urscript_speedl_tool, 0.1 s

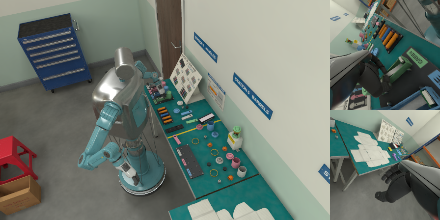R -266 1206 664, 1 100 0, 74 -1 -67, 38, tips 15 20 125, 21 73 125, 4 73 125. L -119 1502 1646, 23 97 10, -43 1 90, 1, tips 17 -34 107, 19 -55 108, 6 -44 64. Base. Camera 1536, -5 71 70, 100 7 0

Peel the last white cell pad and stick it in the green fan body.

speedl(in_tool([0.000, 0.000, 0.000, 0.00, 0.00, 0.00]), a=5) # right
rq_move(154) # right
set_thumb([0.000, 0.000, 0.000]) # right
set_index([0.000, 0.000, 0.000]) # right
set_middle([0.000, 0.000, 0.000]) # right
speedl(in_tool([0.000, 0.000, 0.000, 0.00, 0.00, 0.00]), a=5) # left
rq_move(255) # left
set_thumb([0.001, 0.009, 0.010]) # left
set_index([-0.005, -0.027, 0.011]) # left
set_middle([0.000, 0.000, 0.000]) # left
set_base([0.000, 0.000, 0.00])
